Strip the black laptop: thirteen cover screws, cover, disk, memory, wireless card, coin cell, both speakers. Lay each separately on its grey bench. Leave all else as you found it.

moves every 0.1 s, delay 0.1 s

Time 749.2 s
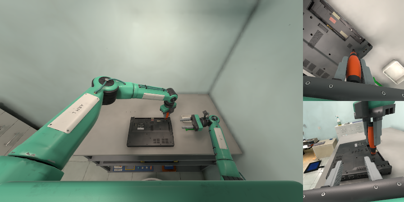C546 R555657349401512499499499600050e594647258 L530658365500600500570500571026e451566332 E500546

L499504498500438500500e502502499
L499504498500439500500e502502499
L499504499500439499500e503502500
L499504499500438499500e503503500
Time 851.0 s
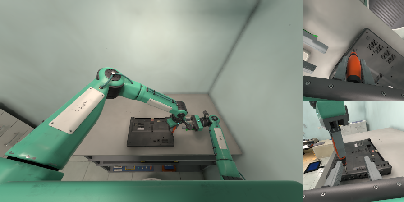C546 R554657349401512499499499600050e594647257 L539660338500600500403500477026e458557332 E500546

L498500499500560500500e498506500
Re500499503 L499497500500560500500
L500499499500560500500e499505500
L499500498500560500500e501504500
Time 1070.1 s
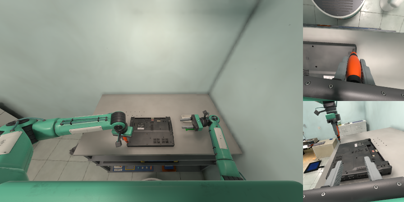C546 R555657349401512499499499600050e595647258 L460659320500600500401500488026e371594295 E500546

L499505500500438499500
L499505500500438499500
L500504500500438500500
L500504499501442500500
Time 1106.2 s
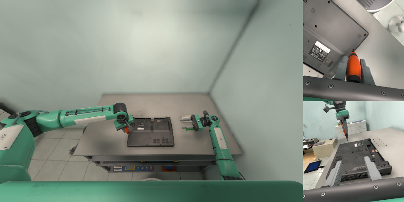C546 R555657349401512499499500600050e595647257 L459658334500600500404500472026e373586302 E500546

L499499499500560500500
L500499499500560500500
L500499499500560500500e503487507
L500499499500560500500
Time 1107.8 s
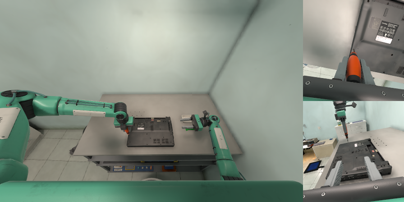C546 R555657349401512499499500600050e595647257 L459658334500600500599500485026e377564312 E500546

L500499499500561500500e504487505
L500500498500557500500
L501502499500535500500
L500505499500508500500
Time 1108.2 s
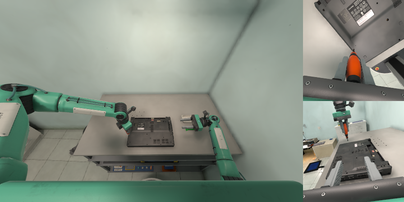C546 R555657349401512499499499600050e595647257 L459659334500600500555500417026e379561313 E500546

L499504499500477500500
L499504499500453499500
L499504499500441499500e496515495
L499504499500438500500e496512496
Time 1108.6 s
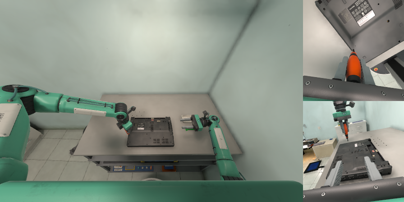C546 R555657349401512499499499600050e595647258 L459659335500600499584500445026e378564312 E500546

L499504499500438500500e498514496
L499504499500439500500e497515495
L499504499500438500500e497515495
L499504498500438500500e497514495
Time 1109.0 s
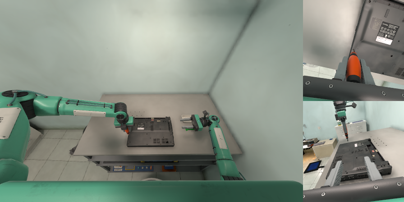C546 R555657349401512499499499600050e595647258 L459659335500600499595500531026e376569310 E500546

L499504498500438500500
L499504498500439500500
L500504499500439500500
L500504499500438500500
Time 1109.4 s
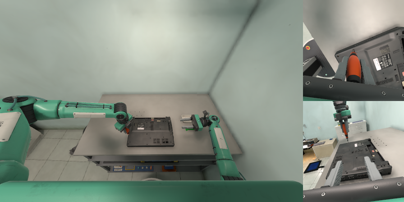C546 R555657349401512499499499600050e595647258 L459659335500600500535500594026e375574308 E500546

L500504499500438500500e499514495
L499504499500438499500e498513494
L499504499500438499500e498515493
L500504499500438499500e498515493
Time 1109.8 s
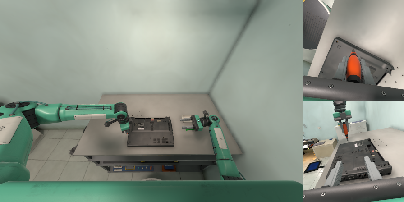C546 R555657349401512499499499600050e595647258 L459659335500600499449500586026e374579305 E500546

L500504499500438500500e500515494
L500504499500438500500e499516493
L500504499501437500500e499517492
L500504499501438499500e499516492
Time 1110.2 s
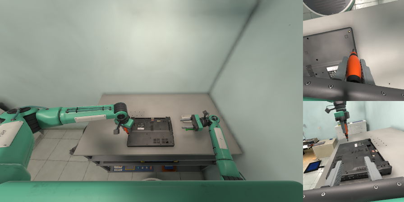C546 R555657349401512499499499600050e595647258 L459659335500600499401500513026e374585303 E500546

L499504499500439499500e500516492
L499504499500438499500e500516492
L500504499500438500500e500516492
L500504499500438500500e502517492
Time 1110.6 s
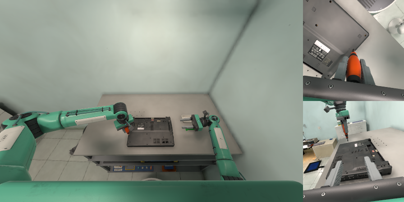C546 R555657349401512499499499600050e595647258 L459659335500600500428500431026e374591300 E500546

L500504499501438500500e502517492
L499504499501443500500e501516492
L499501499500464499500
L499498499500486499500
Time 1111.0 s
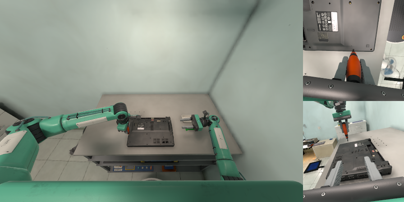C546 R555657349401512499499499600050e595647258 L459659335500600500502500400026e374596297 E500546

L500498499500496500500
L500498499
L500498499
hold
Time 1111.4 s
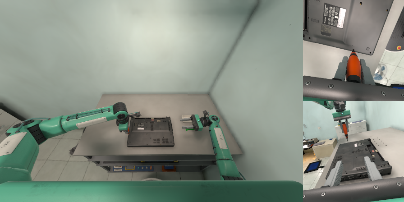C546 R555656349401512499499500600050e595647257 L459658334500600500508500400026e374596297 E500546

L500499499501504500500
L500499499500525500500
L500499499500547500500e500488507
L500499499500557500500
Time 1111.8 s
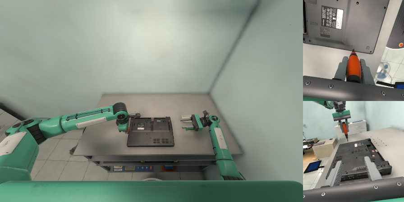C546 R555656349401512499499500600050e595647257 L459658334500600500483500401026e374594298 E500546

L500499499500560500500
L500499499500561500500e500485508
L500499499500560500500
L500499499500559500500
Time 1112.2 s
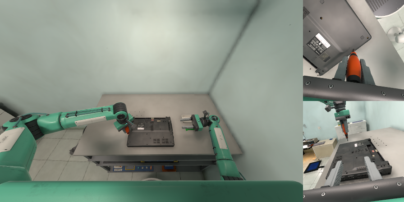C546 R555657349401512499499499600050e595647257 L459658334500600500413500451026e373588301 E500546

L500499499500560500500e501486507
L499499499500561500500
L499499499500560500500
L500499499500560500500e502488507
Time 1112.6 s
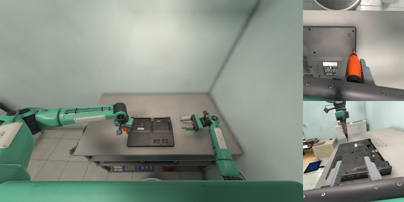C546 R555657349401512499499499600050e595647257 L459659334500600500408500538026e373583303 E500546

L500498499500560500500
L500499499500560500500
L500499499500559500500e503486507
L500499499500560500500
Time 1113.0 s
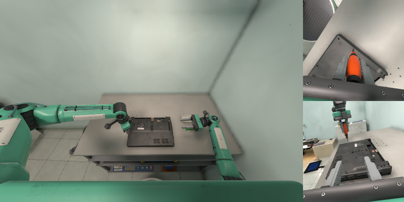C546 R555656349401512499499500600050e595647257 L459658334500600499471501596026e374577306 E500546

L500499500501560500500
L500499499500560500500
L500499499500560500500e504486507
L500499499500560500500
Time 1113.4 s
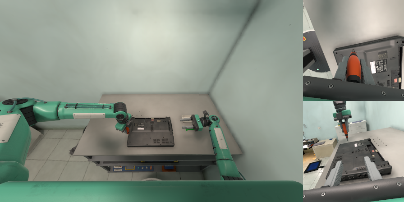C546 R555657349401512499499500600050e595647257 L459658334500600499557501582026e375572308 E500546

L500499499501560500500
L500499499501560500500
L500499499500560500500e504487506
L500499499500560500500
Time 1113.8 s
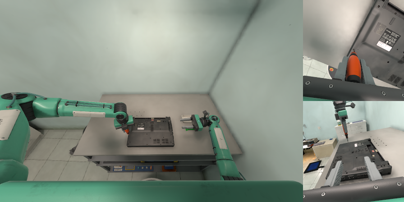C546 R555657349401512499499499600050e595647257 L459658334500600500600500507026e377567311 E500546

L500499499500560500500
L500499499500560500500
L500499499500556500500e507489506
L500502499500535500500
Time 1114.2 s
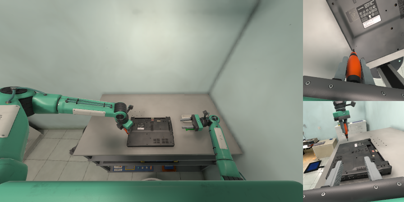C546 R555656349401512499499500600050e595647257 L459658334500600500568500427026e378562313 E500546

L501505499500509500500
L500504499500477500500
L499504499500452499500
L499504499500441499500
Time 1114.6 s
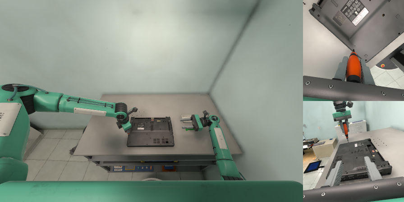C546 R555657349401512499499499600050e595647258 L459659335499600500570500429026e378564313 E500546

L499504499500439500500e498515496
L499504499500439500500e498513496
L499504499500439500500e497514495
L499504498500438500500e497514495
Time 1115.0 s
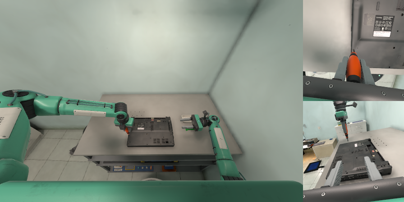C546 R555657349401512499499499600050e595647258 L459659335500600500600500510026e376569310 E500546

L499504498500438499500
L500504499500439499500
L500504499500438500500
L500504499500438500500e498514495
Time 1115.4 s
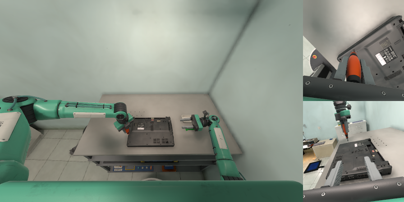C546 R555657349401512499499499600050e595647258 L459659335500600499555501584026e375574308 E500546

L500504499501438499500e498514494
L500504499501438499500e498516493
L500504499500439499500e498515493
L500504499500438499500e498515493
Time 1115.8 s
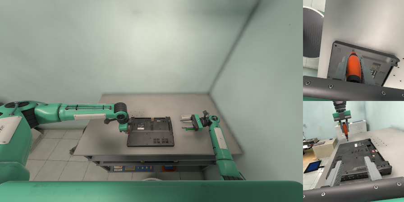C546 R555657349401512499499499600050e595647258 L459659335500600500469500595026e374579306 E500546

L500504499500438499500e499516493
L500504499501438499500e499515493
L500504499501438500500
L500504499501438500500
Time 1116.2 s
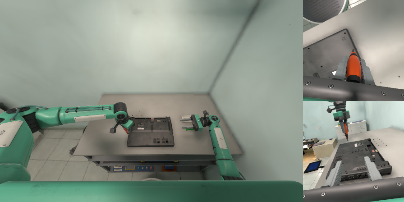C546 R555657349401512499499499600050e595647258 L459659335500600500406500535026e374584303 E500546

L500504500500438499500
L499504500501438499500e500515492
L500504499501438499500e500513493
L500504499501439500500
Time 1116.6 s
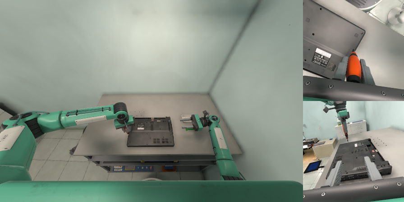C546 R555657349401512499499499600050e595647258 L459659335500600500414500449026e374590300 E500546

L500504500500439500500
L499504500500438500500
L499504499501442500500e501515492
L499501499501462500500
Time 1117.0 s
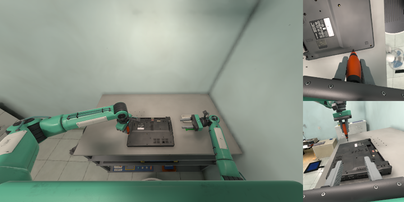C546 R555657349401512499499499600050e595647258 L459659335500600499485499401026e374597297 E500546

L499498499
L499497499
hold
hold
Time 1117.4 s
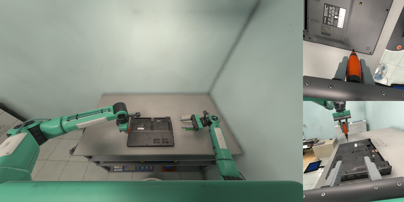C546 R555656349401512499499500600050e595647257 L459658334500600500507500400026e374597296 E500546

L500499499
L500499500500504500500
L500499500500525500500
L500499499500547500500
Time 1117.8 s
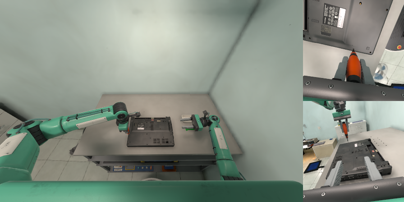C546 R555656349401512499499500600050e595647257 L459658335500600500501500400026e374596297 E500546

L500499498500557500500e498485507
L500499498500560500500
L500499499500560500500
L500500499500560500500e500486508
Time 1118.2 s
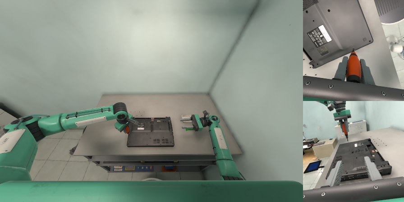C546 R555657349401512499499499600050e595647257 L459658334500600500426500433026e373591300 E500546

L500499500500560500500
L500499499500560500500
L500499499499560500500e501486507
L500499499500559500500
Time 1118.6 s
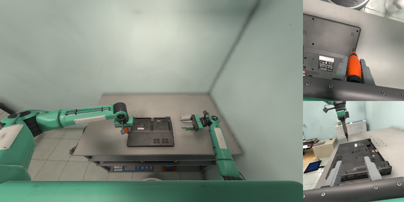C546 R555657349401512499499500600050e595647257 L459658334500600500401500517026e373584303 E500546

L500498499500559500500
L500499498500560500500e502487507
L500499499500561500500
L500499500500560500500
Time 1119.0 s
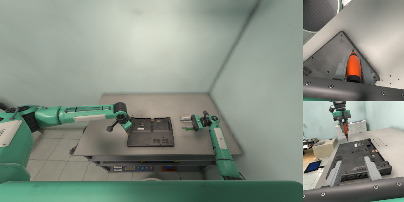C546 R555657349401512499499500600050e595647257 L459658334500600500450500587026e374579305 E500546

L499499499500560500500
L500499499500560500500e503486507
L500499499500560500500
L500499500500560500500
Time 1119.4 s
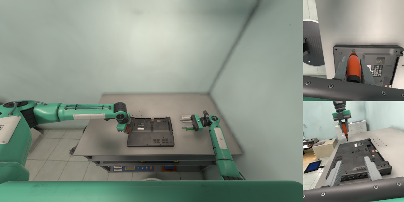C546 R555657349401512499499499600050e595647257 L459658334500600499538501593026e375574308 E500546

L500499499500559500500
L500498499501560500500e504487506
L500499499500560500500
L500499499500560500500
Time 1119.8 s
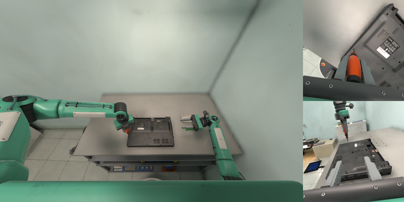C546 R555657349401512499499499600050e595647257 L459658334500600500596500528026e376569310 E500546

L500499499500560500500e503488505
L500499499500561500500
L500499499500560500500
L500500499500556500500
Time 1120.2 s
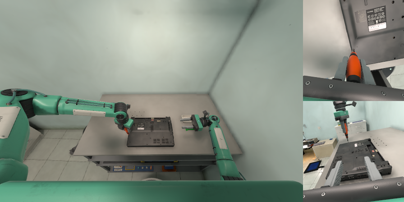C546 R555657349401512499499500600050e595647257 L459658334500600500582500443026e377564312 E500546

L500502499500536499500e503494503
L500505499500508500500
L500504499500477500500
L500504499500453500500
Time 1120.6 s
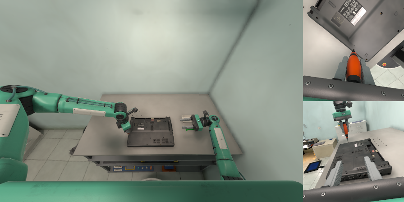C546 R555657349401512499499499600050e595647258 L459659335500600500557500418026e378563313 E500546

L499504499500441500500
L499504499500438499500e498513496
L499504499500438499500
L500504499500438500500
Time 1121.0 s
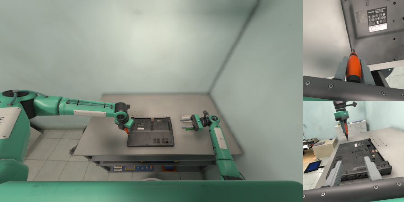C546 R555657349401512499499499600050e595647258 L459659335500600500599500487026e376568311 E500546

L500504499500438500500
L500504499500438499500
L499504498501438499500e497513494
L500504498501438499500
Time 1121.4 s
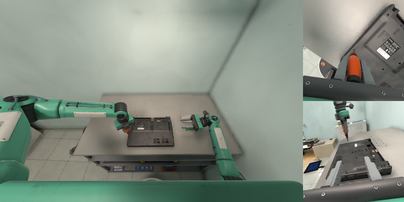C546 R555657349401512499499499600050e595647258 L459659335500600499572501569026e375573308 E500546

L500504499500438499500
L500504499500437499500
L500504499500438499500e499515494
L500504499500438499500e499514494
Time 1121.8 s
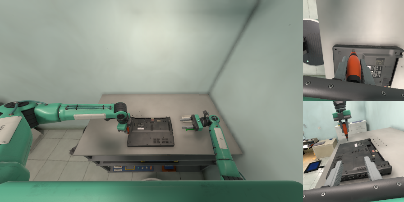C546 R555657349401512499499499600050e595647258 L459659335500600500491500600026e374579306 E500546

L500504499500438499500e499515493
L500504499501437499500e500516493
L500504499501438500500e500517493
L500504500500439499500e500516493
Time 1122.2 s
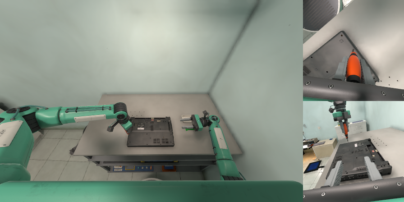C546 R555657349401512499499499600050e595647258 L459659335500600500416500555026e374584303 E500546

L500504500500439499500e500515493
L500504499501438499500e500516492
L500504499501438500500e501517492
L500504500501438500500e501517492
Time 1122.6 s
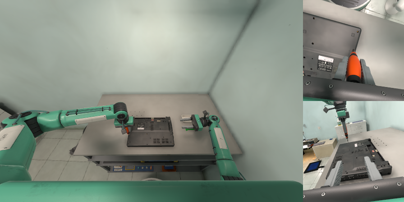C546 R555657349401512499499499600050e595647258 L459659335500600500405500470026e374590301 E500546

L500504500501437500500e502517492
L499504500501438499500e501517491
L499504500501439499500e501516491
L499504500501442500500
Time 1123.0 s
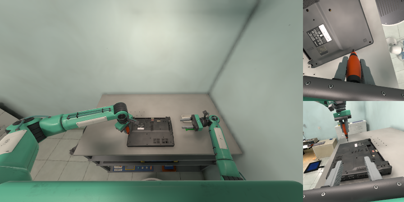C546 R555657349401512499499499600050e595647258 L459658335500600500465500407026e374596298 E500546

L499501499501463500500
L499498499500485500500
L499497499
hold
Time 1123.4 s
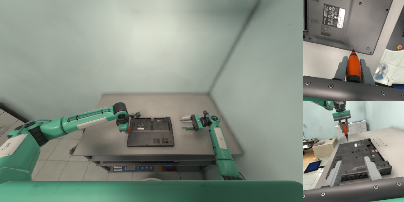C546 R555657349401512499499500600050e595647258 L459658335500600500508500400026e375599296 E500546

L500498499501500500500
L500499499
hold
hold
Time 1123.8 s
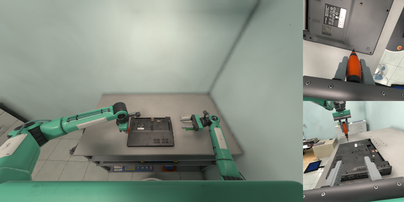C546 R555657349401512499499499600050e595647257 L459658335500600500508500400026e374599296 E500546

hold
L500499499500525500500
L500499499500550500500
L500499499500559500500e499484509
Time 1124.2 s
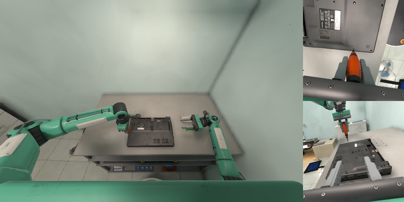C546 R555657349401512499499499600050e595647257 L459658335500600500472500404026e374597297 E500546

L500499499500559500500
L500499499500560500500
L500499498499559500500e500486508
L500499498500560500500
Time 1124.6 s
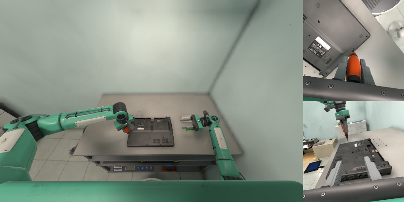C546 R555657349401512499499499600050e595647257 L459658334500600500408500461026e373590300 E500546

L500499500500561500500
L500499499500561500500e502486508
L500499499500560500500
L500499499500559500500
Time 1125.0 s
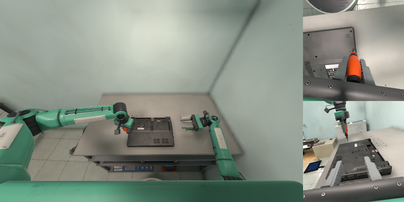C546 R555657349401512499499499600050e595647257 L459658334500600500412500548026e373584303 E500546

L500499499500560500500e502487507
L500498499500560500500
L500499499500560500500
L500499499500560500500e503487507
